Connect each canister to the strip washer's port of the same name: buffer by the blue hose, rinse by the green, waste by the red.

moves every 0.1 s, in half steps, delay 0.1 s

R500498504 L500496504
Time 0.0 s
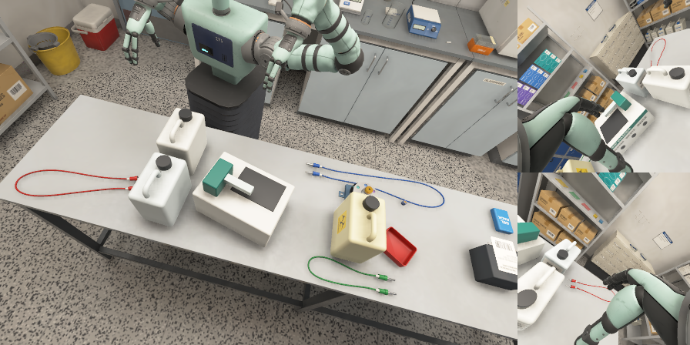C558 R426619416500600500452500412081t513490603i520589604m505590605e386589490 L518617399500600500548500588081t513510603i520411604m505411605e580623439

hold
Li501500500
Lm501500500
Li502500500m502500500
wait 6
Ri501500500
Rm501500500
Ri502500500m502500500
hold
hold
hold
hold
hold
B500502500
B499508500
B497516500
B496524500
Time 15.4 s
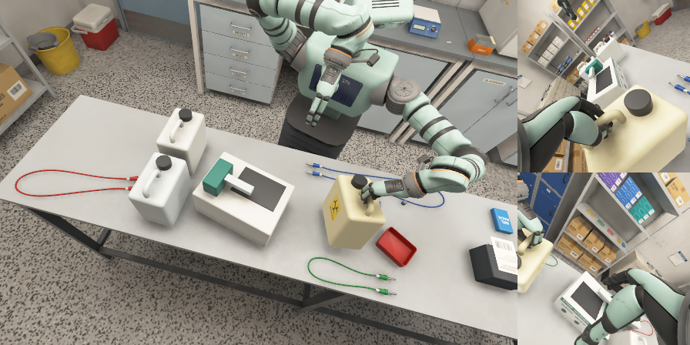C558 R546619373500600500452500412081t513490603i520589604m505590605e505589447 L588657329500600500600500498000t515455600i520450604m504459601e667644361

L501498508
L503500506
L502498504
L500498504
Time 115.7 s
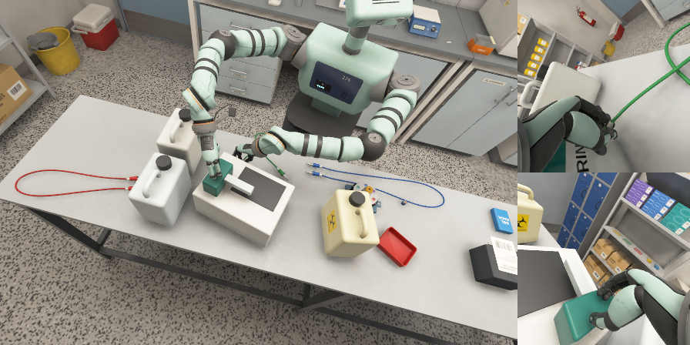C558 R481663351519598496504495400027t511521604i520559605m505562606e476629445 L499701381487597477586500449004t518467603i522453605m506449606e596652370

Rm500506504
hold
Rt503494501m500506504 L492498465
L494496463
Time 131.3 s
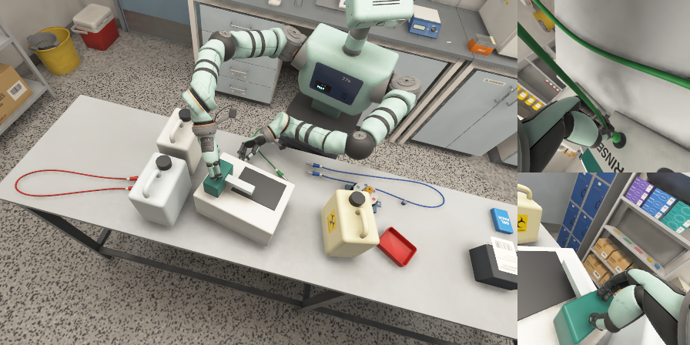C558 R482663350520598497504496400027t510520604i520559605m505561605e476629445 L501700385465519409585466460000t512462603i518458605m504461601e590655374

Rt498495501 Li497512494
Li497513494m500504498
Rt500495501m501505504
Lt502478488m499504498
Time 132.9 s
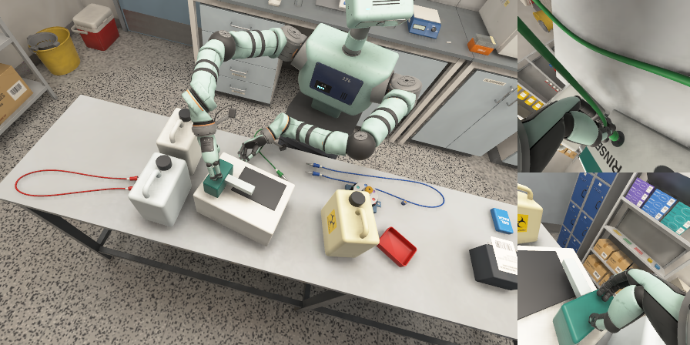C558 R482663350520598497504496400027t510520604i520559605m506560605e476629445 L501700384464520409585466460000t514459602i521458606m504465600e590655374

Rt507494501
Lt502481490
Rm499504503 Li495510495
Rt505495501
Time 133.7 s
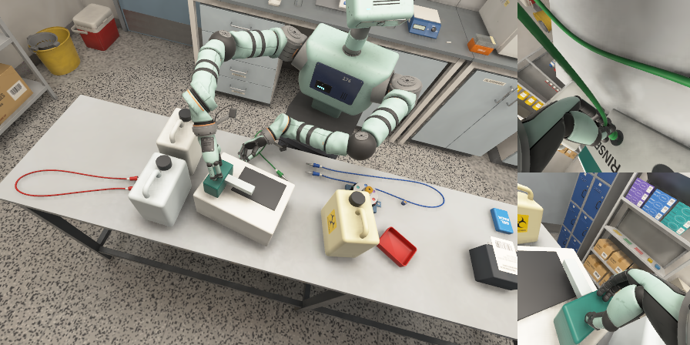C558 R482663350520598497505496400030t516517605i520559605m505561605e476629445 L502700383464520409585466459000t513457601i520458605m504465600e591655374

Rt499499500 Lt503482490i497514493
Rt498499500 Lt503484491i497514494m500501500
Rt497500501m501503504 L486498480t502486493i498512495m500499501
Rt496501500 L486498478t502488495i497510496
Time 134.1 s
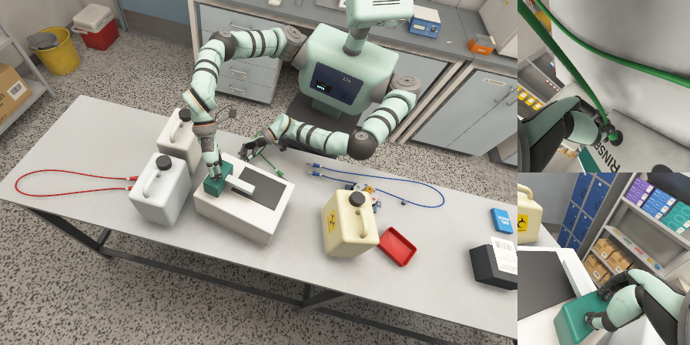C558 R482663350520598497504496400031t517517605i520559605m505560605e476629445 L502700383464520409585466459000t513457602i519458605m504465600e591655374

Rt495501500 L485498476t501490495i496509496m501498501
Rt494501500 L485498474t500490496i495508497m501498502
Rt494502500 L483498470t501491496
R495540493t494502500 L481502470t500492497
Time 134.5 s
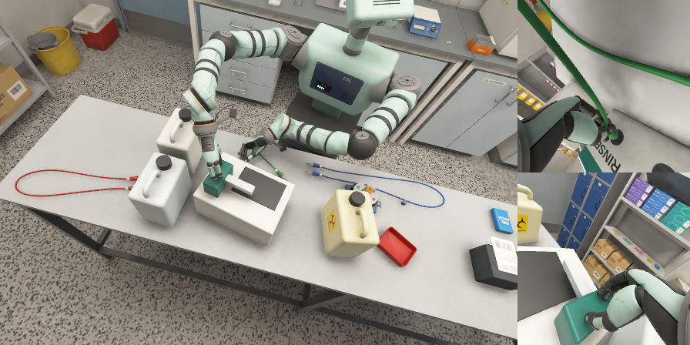C558 R482663350520598497504496400030t516517605i520559605m506560605e476629445 L501700383464520409584466459000t514457602i521458606m504464601e591654373

R493542493t494502500 L481502470i496509496m500499501
R493544493m500502503 Lt499492497
Rt493501499 Lm500498501
L484502468500498500500
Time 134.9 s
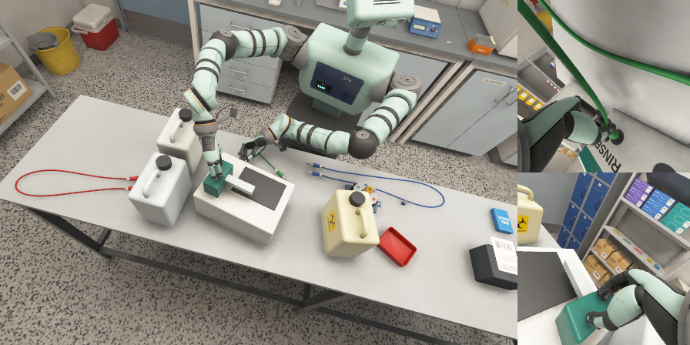C558 R482663350520598496504496400029t515519605i520559605m505561606e476629445 L501700383464520409584466459000t515458602i521457606m504464601e591654374

Rt492501500 Lt500492497
Rt493501500m500501503 L481500470
hold
L484500468
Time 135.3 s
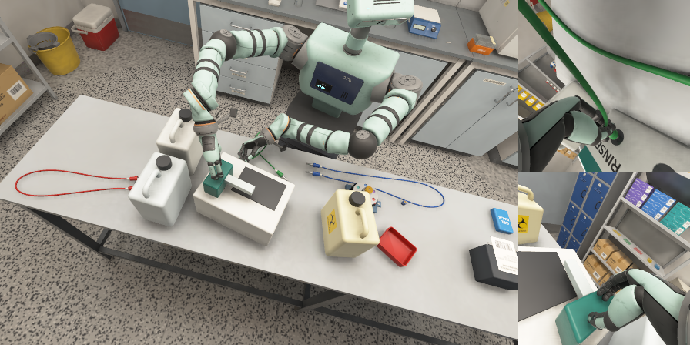C558 R482663350520598497504496400028t512520604i520559605m505561606e476629445 L501700383464520409584466459000t514458602i521457606m504464601e591654373

hold
Rm500500503 L486502468
Rt497499500 L488502466t500494498i497509497m501497502
Rt499499500 Lt499497499i497507497m501495502
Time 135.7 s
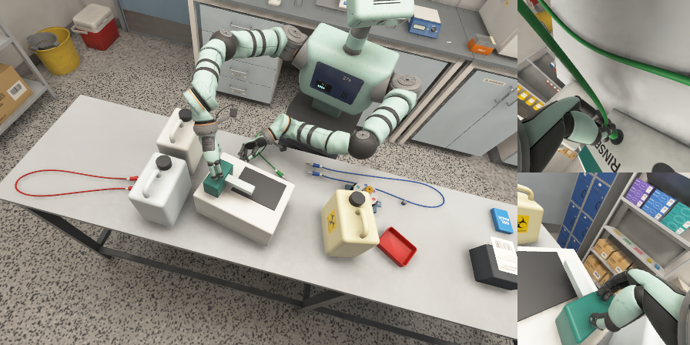C558 R482663350520598497504496400027t509521604i520559605m505561606e476629445 L501700383464520409584466459000t514458602i521456606m504464601e591654373

Rt500498500m500500502 L488502468t499499500i498506498m501495503
L493502477
R494542495t501500500 L494502481
Rt501500501
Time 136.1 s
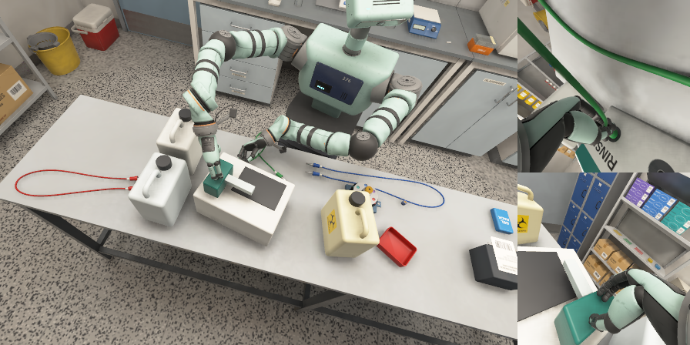C558 R482663350520598497504496400028t510519604i520559605m506559605e476629445 L501700381464520409585466459000t514458602i522457606m505463601e591654373

Rt502500501
hold
Rt503499501
Rm499502502
Rt504499501
Rm498502502
R498534496t505499501 L493502491
R502522500502500500500t505497501i500501500m498502502 L493502505
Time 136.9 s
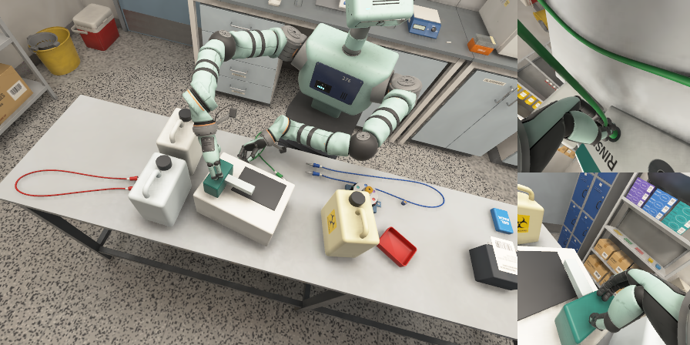C558 R482663350520598498505497400027t510520604i520559605m506560605e477629445 L501700381464520409585466459000t514458603i522457606m505463601e592654373

R502518500500500500500t505494501i500504500m498505502 L493504509t499501500i498503499m501494503
Rt505493501m498506503 Lt499510501i499496500m501486504
R502518502m499508503 L497500506t499518501i500487500m501479504
Rt504494501m499509503 Lt499520501i500483500m501477504
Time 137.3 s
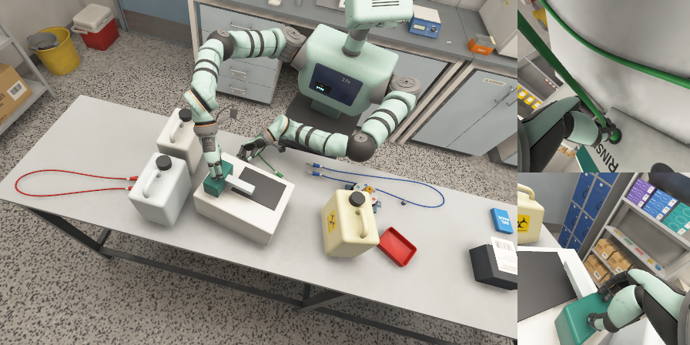C558 R483663350519598497505496400030t513518604i520563605m504559605e476628446 L501700382465520409585466460000t514462603i521456606m505462601e591655373

Rt503494501m500509503 Li499484498m501476504
Rm500510502 Li498486497m501479503
Rt501494500m500510502 Li499495499m500487502
Rt500493500m500510502 Li500500501m500500501
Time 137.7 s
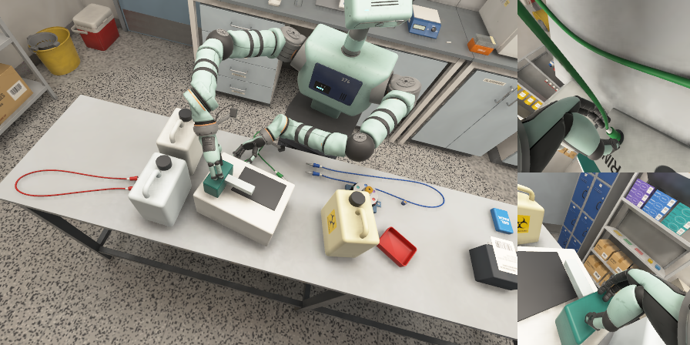C558 R483663350520598497505496400033t516517605i520563605m504561605e475628447 L500700382464520409585466460030t513480604i520438604m506436605e590655374

R502510500m501510502 L502492500506498497500i500503501m500505500
R502496500t498494500 L502480500517494494500m500506500
R502480500 L502470502525492493500e500468496
R502462500t497501500 L504466504529490491500
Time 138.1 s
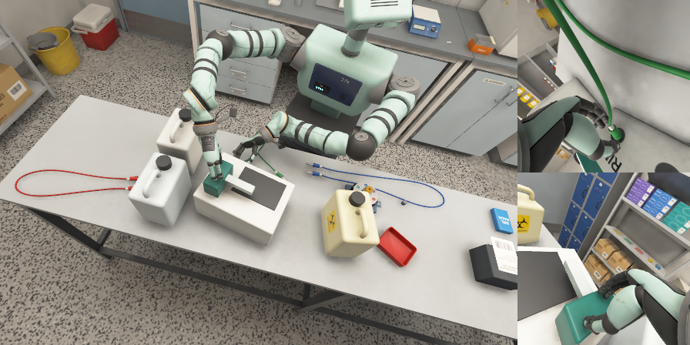C558 R482662350520598498505497400042t515511605i520563605m505569607e475628447 L500698382468529410585466459029t513481604i520440605m506439605e591653373

R504460502t498504500m500496499 L507464505531490490500m500501500
R507470505m500493498 L509464507533490490500
R506482503t500503500m500493498 L509470507533488492500
Rm500496499 L510474503533488492500
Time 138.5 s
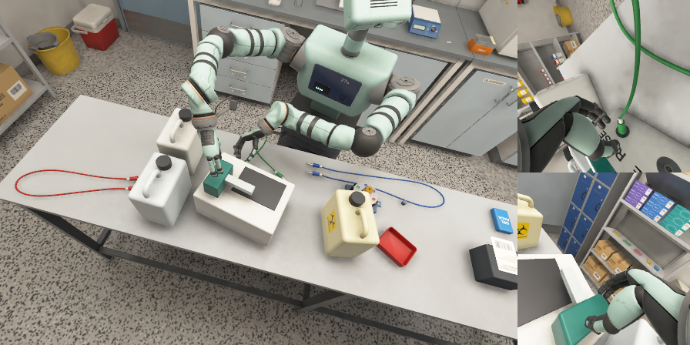C558 R483655350520598498505497400038t513514605i520563605m505566606e477625447 L501691384478552418586470458028t513481604i520440605m505440605e591645372

Rt500501500 L508478501529492493500
L508482501521494496500
R504498502 L506488503512496497500
L504494502
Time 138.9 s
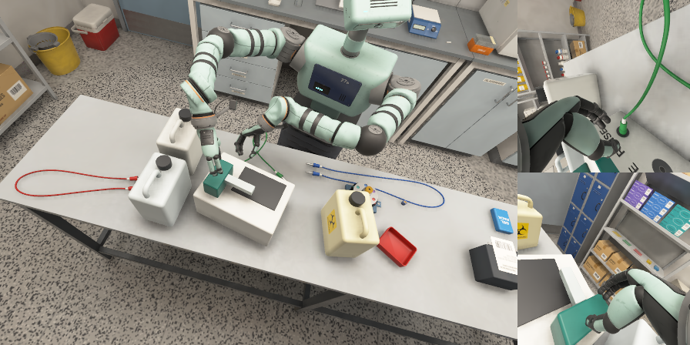C558 R482655350520598498505497400036t513515605i520563605m505563605e477625446 L503688384485568428587474458028t513481604i520440605m505440605e593642371

hold
hold
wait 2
L504498500
R504498500 L508496503
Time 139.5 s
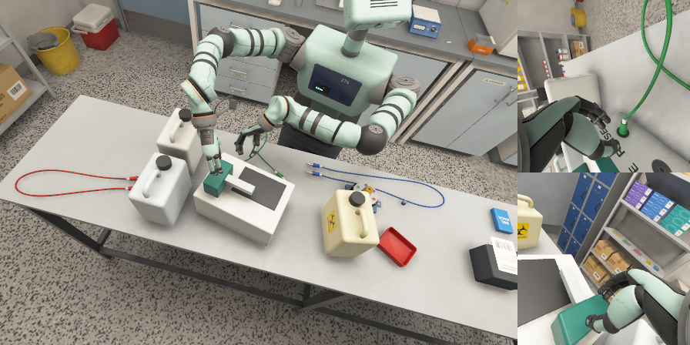C558 R482655350520598498505497400036t513515605i520563605m505563605e477625446 L503688384486569429587474458028t513481604i520440605m505440605e593641371

R506498501 L509494505
hold
hold
L508498499504490500500
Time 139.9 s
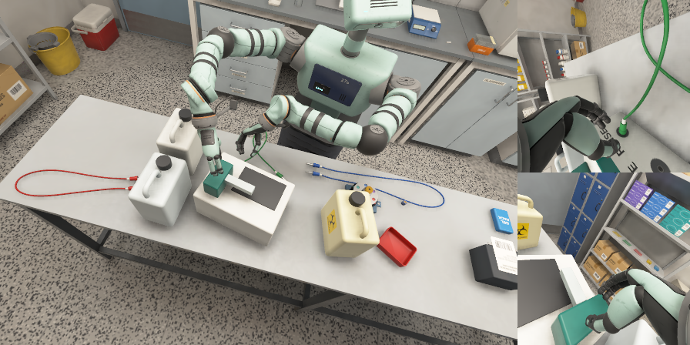C558 R483655350520598498505497400036t513515605i520563605m505563605e477625446 L504687385486569429587474458028t513481604i520440605m505440605e593641371

L516500498508482501500
L522500499512476501500
L527498497514470502500
L529498495516468502500
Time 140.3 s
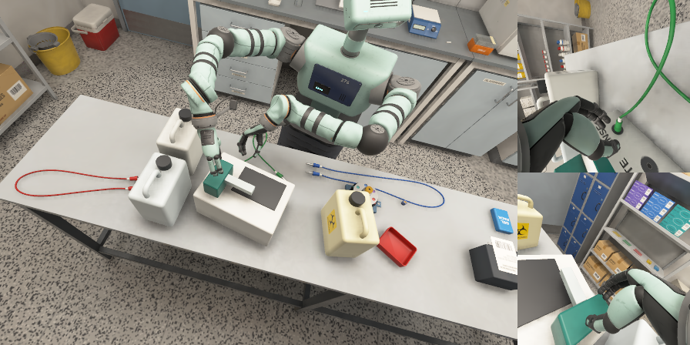C558 R482655350520598498505497400036t513515605i520563605m505563605e477625446 L506688384494573431592477467028t513481604i520440605m505440605e594640371

L529498495516468502500
L529498495516468504500
L529500495516468504500
L531500495513468506500
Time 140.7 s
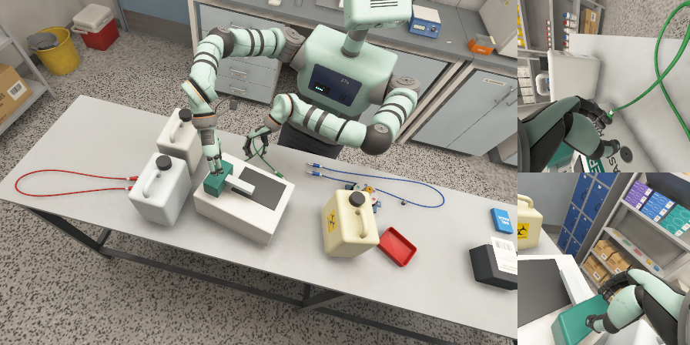C558 R483655350520598498505497400036t513515605i520563605m505563605e477625446 L513688383508580441598482488028t513481604i520440605m505440605e595639370

L531498495513468506500
L531498495513468508500
L531498493513466508500
L531500495513468508500
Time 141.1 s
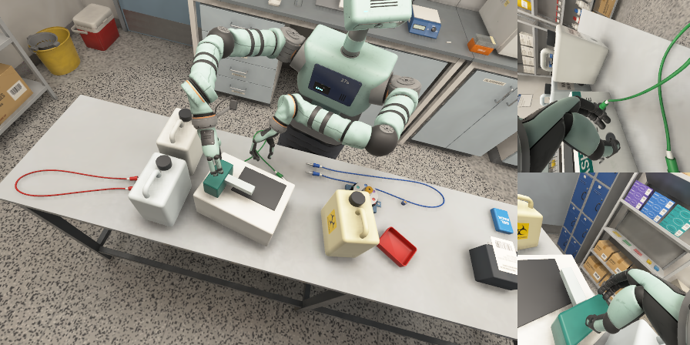C558 R483655350520598498505497400036t513515605i520563605m505563605e477625446 L519689382517587453598487511028t513481604i520440605m505440605e598637368

L529500495513468510500
L531498495511468509500
L531498495511468511500
L531500495511468511500
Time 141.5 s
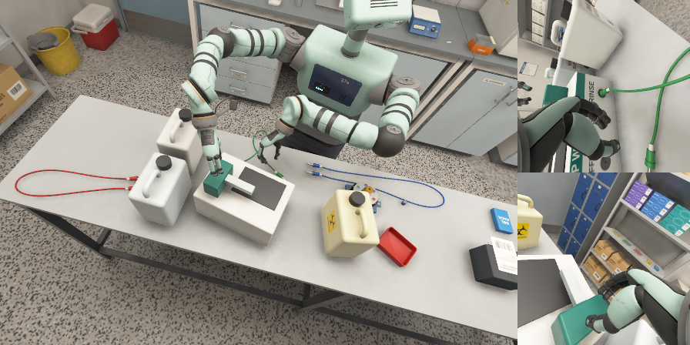C558 R483655350520598498505497400036t513515605i520563605m505563605e477625446 L525690381521592467594491534028t513481604i520440605m505440605e602635366

L533500496509468513500
L533500496509466513500
L531500495509468513500
L527508495507472511500
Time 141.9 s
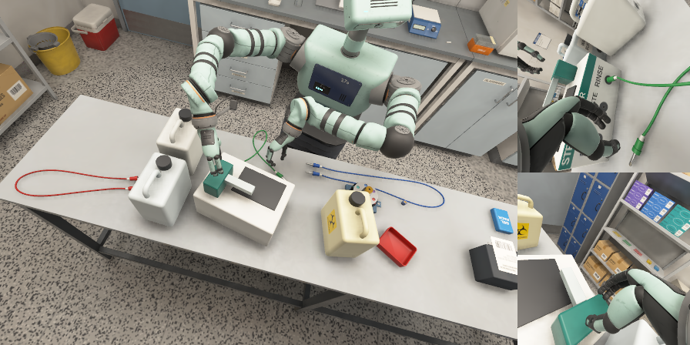C558 R483655350520598498505497400036t513515605i520563605m505563605e477625446 L532690381518596479583497556028t513481604i520440605m505440605e607633364

L525518497505476509500
L516532500503484506500
R502498502 L510540501502492502500
L506532501502496500500
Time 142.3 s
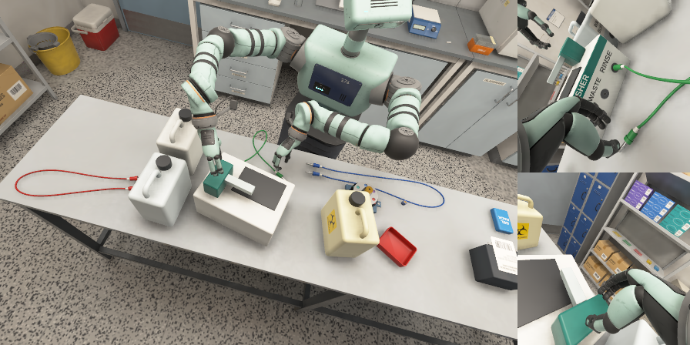C558 R483655350520598498505497400036t513515605i520563605m505563605e477625446 L537695380514598486571500570028t513481604i520440605m505440605e609634363

L502520500
L502510502
hold
hold
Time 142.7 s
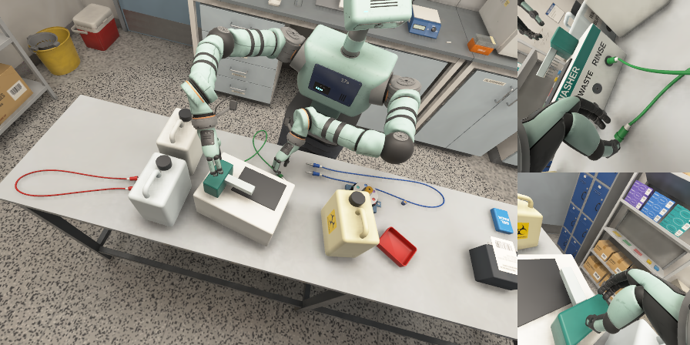C558 R482656350520598498505497400036t513515605i520563605m505563605e477625446 L537701380514598487570499571028t513481604i520440605m505440605e608638363

hold
L502496500
hold
L502494500
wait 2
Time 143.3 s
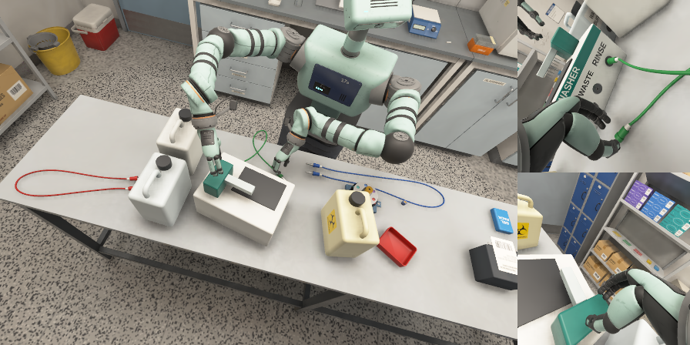C558 R482656350520598498505497400036t513515605i520563605m505563605e477625446 L537701380514598487570499571028t513481604i520440605m505440605e608638363

hold
L500508500500502502500
L498520498
L500526496498502500500
L500526496498502500500
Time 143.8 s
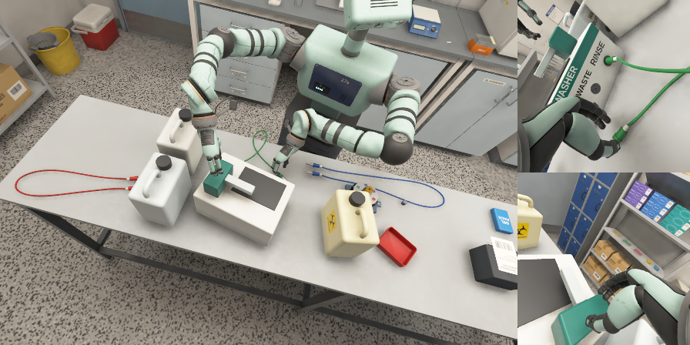C558 R482656350520598498505497400036t513515605i520563605m505563605e477625446 L536703379513598487571500571028t513481604i520440605m505440605e608640362

L500524498
L502522500
L502516502
L504510502
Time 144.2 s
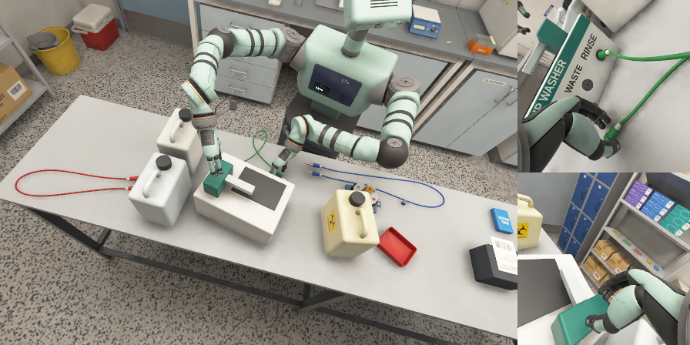C558 R482656350520598498505497400036t513515605i520563605m505563605e477625446 L536709378513598486571500570028t513481604i520440605m505440605e608644362

hold
hold
Lt500499501i500501501m500503500
Lt500497501i500503501m500505500
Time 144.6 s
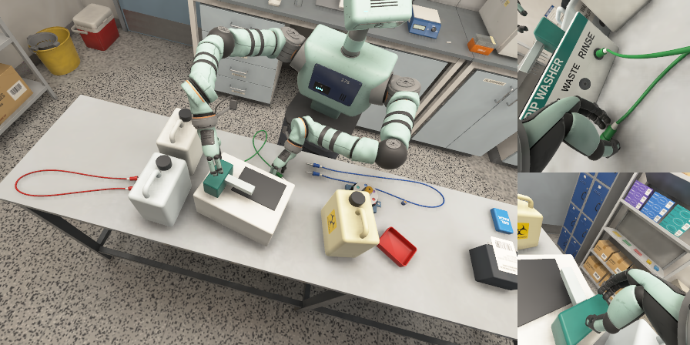C558 R482655350520598498505497400036t513515605i520563605m505563605e477625446 L536710379513598486571501570028t513481604i520440605m505440605e608645362

Lt500496500i500504500m500505499
L504502500t500495500i500506500m500506500
Lt500495500i500507500m500505500
Lt500496500m500505500
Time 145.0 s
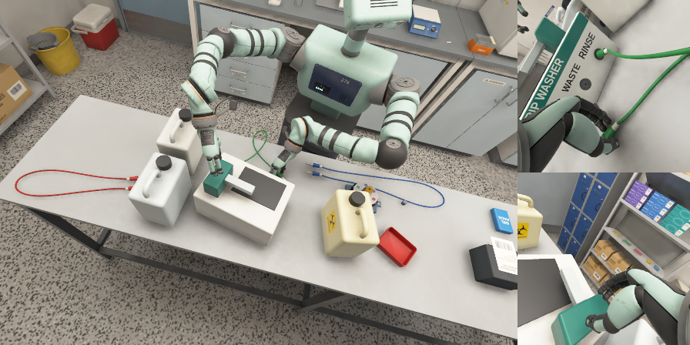C558 R482656350520598498505497400036t513515605i520563605m505563605e477625446 L536710378512598486571501570020t513477605i520442606m505447605e608645362

Lt500495500i500508499m500505500
Lt500499500i500509499m500501500
Li500508499
Li500507499
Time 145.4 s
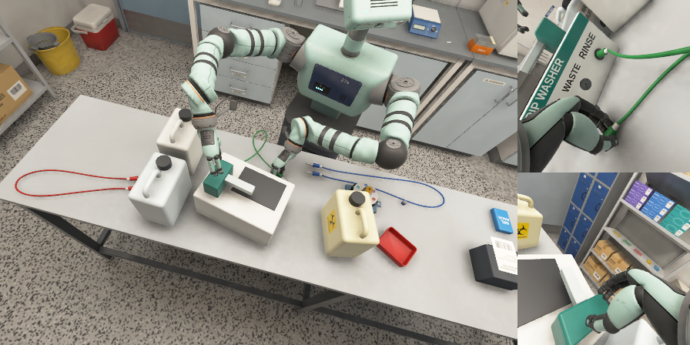C558 R482656350520598498505497400036t513515605i520563605m505563605e477625446 L536710378512598486571501570013t513475605i520449606m506449606e608645362

Lt500497499i500503499m500502499
Lt500490497i499504498m500505498
Lt501483494i498507497m499508496
Lt502479493i498510497m499510496
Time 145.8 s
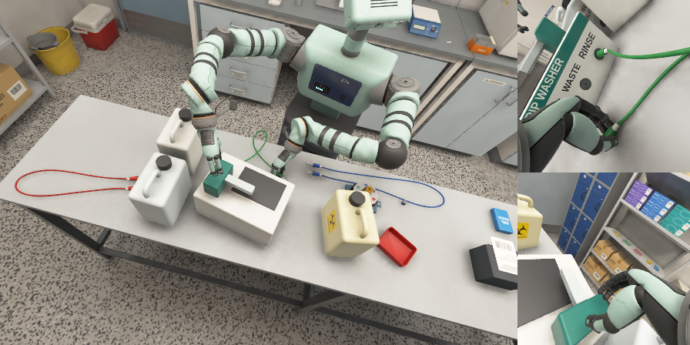C558 R482656350520598498505497400036t513515605i520563605m505563605e477625446 L536710378513598486571501570011t513474604i520450605m506450605e608645362

Li498510497
L504494502t502481493
L504486502i498510496
L504470500t502484495i499509497m500509496
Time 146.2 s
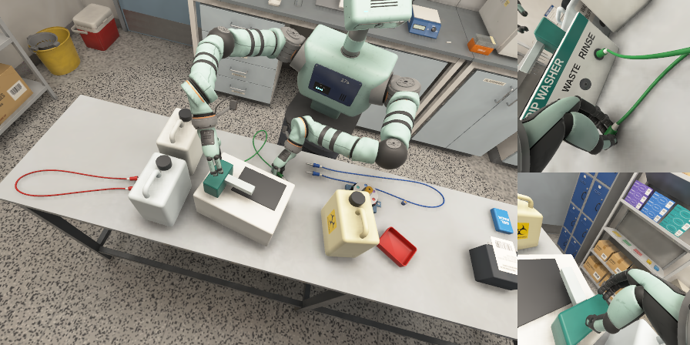C558 R482656350520598498505497400036t513515605i520563605m505563605e477625446 L536709379513598486571500570010t513472604i520450606m505450606e608645362

L504460500t501487496i499507497m500507497
L502464502
L502476502
L502486500
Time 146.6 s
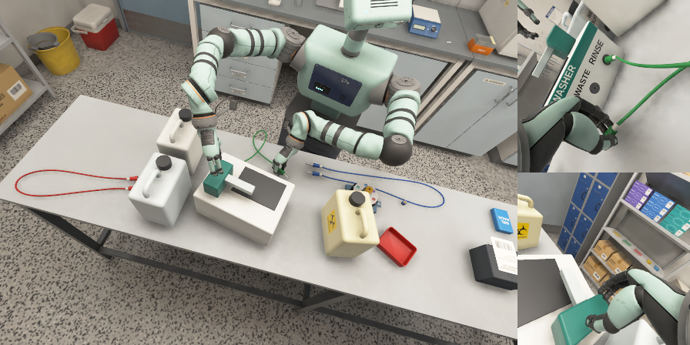C558 R483655350520598498505497400036t513515605i520563605m505563605e477625446 L536703379513598486571500570010t513473605i520451605m506450605e609640362

hold
hold
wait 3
L504498504
hold
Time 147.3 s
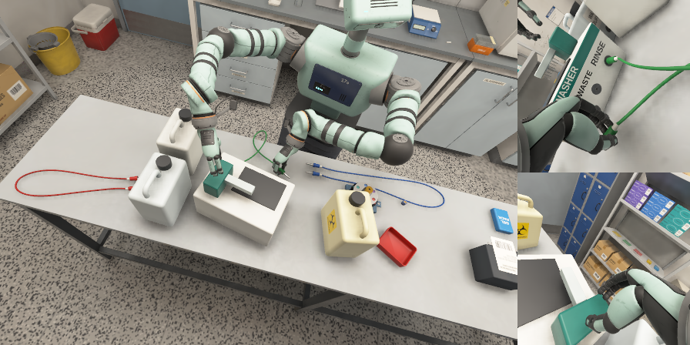C558 R482656350520598498505497400036t513515605i520563605m505563605e477625446 L536702378513598486571500570010t513473605i520451605m506450605e609639362

hold
L502496500
hold
R502484502t500494500i500506500m500506500 L502484502
R500458502t500489500i500512500m500512500 L502462502500502500500
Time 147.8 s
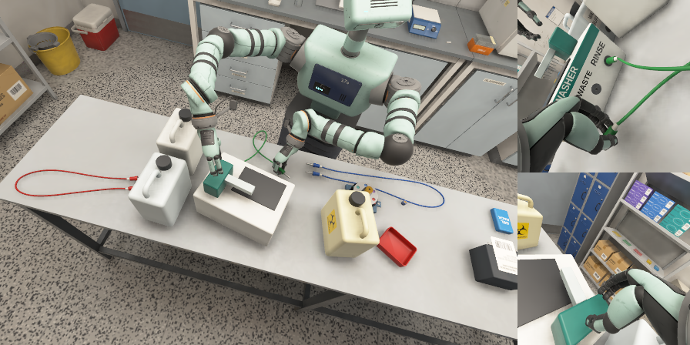C558 R482655350520598498505497400036t513515605i520563605m505563605e477625446 L536702379513598486571500570010t513473605i520451605m506450605e609639362

R506442503500496504500t500489500e522472486 L502448504500506500500
R516440504497488508500i500507500m500507500 L501446508500510500500t502486495
R528452505496482514500 L499454512500516500500
R538472504496476518500 L494472515500526500500
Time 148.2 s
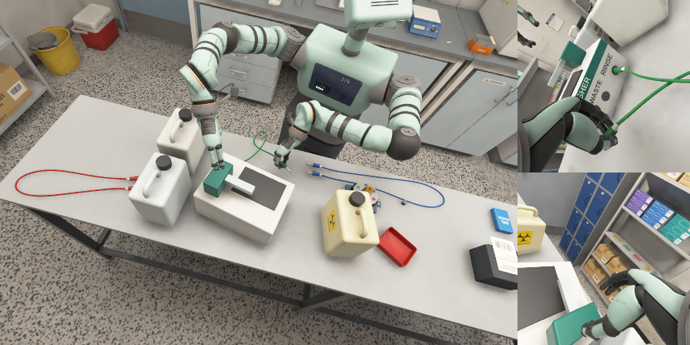C558 R484644350516599498511496401058t513504605i520575605m505575605e480619445 L536691380512598485575500566010t513473605i520451605m506450605e610633363

R546480503496472520500t500499500 L492486517500532500500
R548486503496470520500 L494492519500532500500
R550488506494470519500 L494492521500532502500
R549486508492470519500 L494494521500534502500
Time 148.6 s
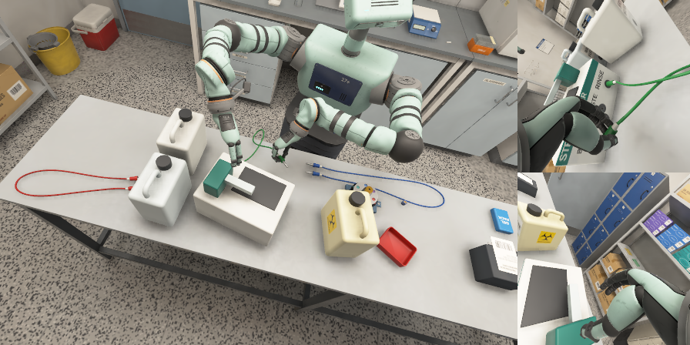C558 R493641350502600496533496406060t513503605i520575605m505575605e482617444 L534689384509598483589500546010t513473604i520450605m506450605e613634362

R547486507490470519500 L494494521500534500500
R547488507488470519500 L494494521502534500500
R547488507488470517500 L492494521502534500500
R547488507488470517500 L492496519500534500500
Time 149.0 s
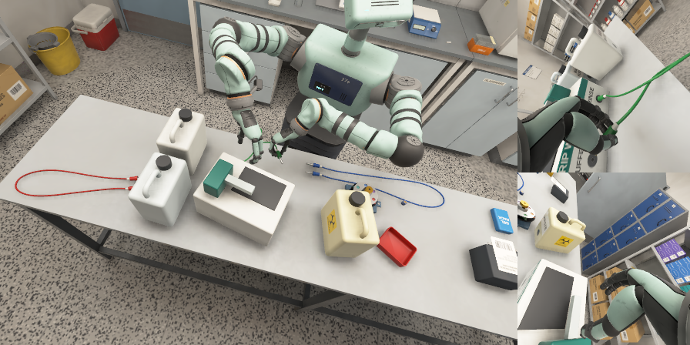C558 R503638351488598486554495416060t513503605i520575605m505575605e482616445 L532688388504598481598500521010t513473604i520450605m506450605e615638360

R548488505486470517500 L492494519500534500500
R547488507486470515500 L494494521500534500500
R545488507486472513500e502500498 L494494521500532500500
R541490507486474513500 L494494517500530500500
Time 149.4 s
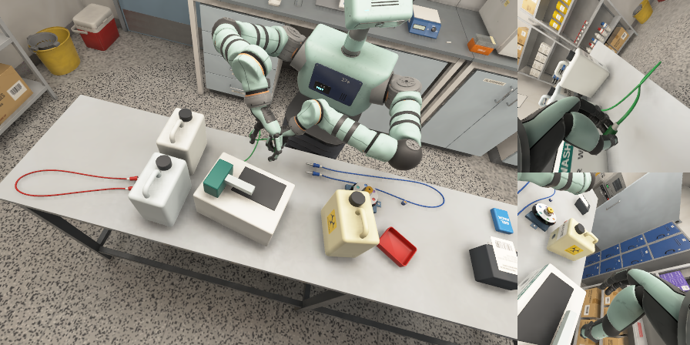C558 R513636352481594473573495432060t513503605i520575605m505575605e482616445 L529687392499598481600500495010t513473604i520450605m506450605e616641360

R533490508489478511500 L494494513502524502500
R524492505493484505500 L497496510502514502500
R512496501496492504500 L499498506500506500500
R506498503
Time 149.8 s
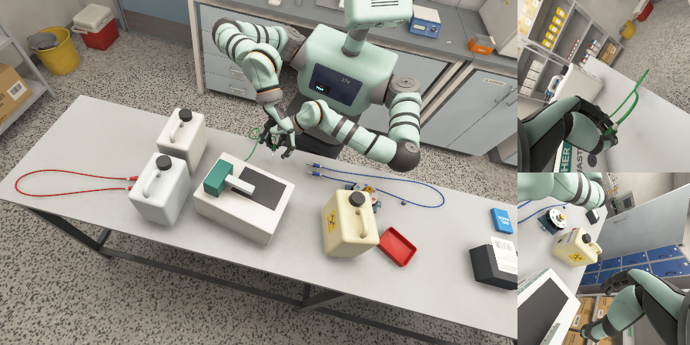C558 R519635352480591463582495443060t513503605i520575605m505575605e482616444 L528687394496598481598500480010t513473604i520450605m506450605e616643360

hold
hold
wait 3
R500496502
hold
